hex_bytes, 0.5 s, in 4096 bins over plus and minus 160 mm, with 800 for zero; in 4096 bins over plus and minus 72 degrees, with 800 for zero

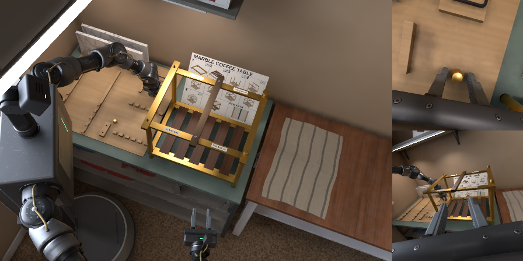R 93 1366 428, 5 14 99, 100 1 -5, 40. L -123 1823 1248, 9 97 24, 94 0 -35, 38. Base. Camera 1849, 5 87 49, 100 -5 0

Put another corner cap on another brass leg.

800800800800800800A378027FF802800800800FF2800800800
